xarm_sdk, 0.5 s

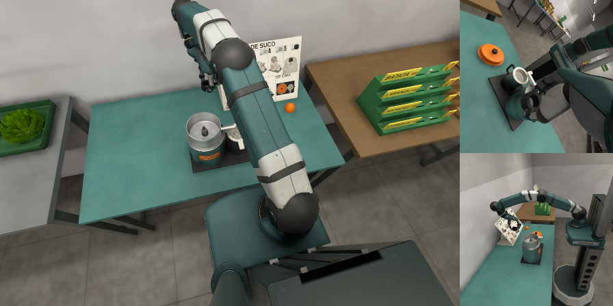R 591 101 287, -6 13 -99, -92 -38 1, 36, tips 16 20 124, 22 72 125, 4 71 125. Base. Head -14 63. Camera 2 158 848, 44 -11 -89, -25 -97 0
arm.set_servo_cartesian([591.3, 100.8, 287.4, 179.7, 8.4, -67.7])
arm.set_gripper_position(323)
arm.move_thumb(15.6, 19.6, 124.3)
arm.move_index(21.6, 71.7, 125.3)
arm.move_middle(4.4, 70.6, 125.3)
base.move(0.0, 0.0, 0.0)
head.move(-14.2, 62.9)

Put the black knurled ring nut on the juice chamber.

arm.set_servo_cartesian([591.3, 100.6, 287.2, 179.7, 8.3, -67.6])
arm.set_gripper_position(189)
arm.move_thumb(17.6, 39.8, 120.1)
arm.move_index(21.0, 59.6, 122.4)
arm.move_middle(4.4, 63.6, 123.2)
base.move(-98.3, -0.1, 0.1)
